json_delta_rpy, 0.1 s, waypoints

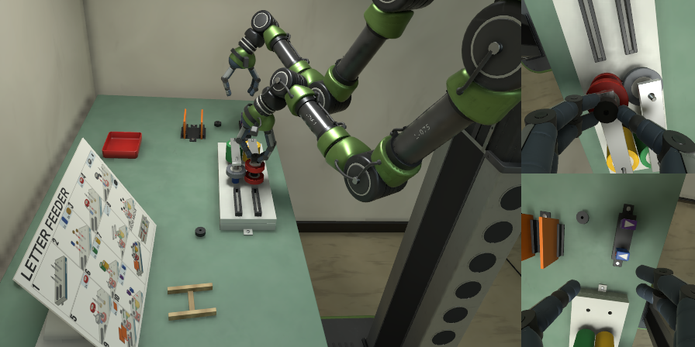R 402 -622 177, 0 0 -100, -97 -25 0, 62, tips 0 -40 145, 12 39 147, -12 39 147. L 375 -272 134, -1 0 -100, 95 -32 -1, 17, tips 0 17 144, 12 -17 146, -12 -17 146. Base. Camera 513 773 773, -13 -82 -55, -99 9 9

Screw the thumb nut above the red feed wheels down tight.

{"right": {"position": {"x": 0.3, "y": -0.3, "z": -0.3}, "grip": 0.50, "thumb": {"thumb_x": 0.0, "thumb_y": -0.3, "thumb_z": 0.0}, "index": {"index_x": 0.0, "index_y": 0.4, "index_z": 0.0}, "middle": {"middle_x": 0.0, "middle_y": 0.4, "middle_z": 0.0}}, "left": {"position": {"x": 0.4, "y": 0.6, "z": 1.2}, "rotation": {"roll": -0.3, "pitch": -0.3, "yaw": -23.0}, "grip": 0.02, "thumb": {"thumb_x": 0.0, "thumb_y": -29.9, "thumb_z": -16.0}, "index": {"index_x": 0.0, "index_y": 25.5, "index_z": -11.5}, "middle": {"middle_x": 0.0, "middle_y": 23.9, "middle_z": -10.9}}, "base": {"forward": -0.1, "left": 0.3, "turn_left": 0.0}}
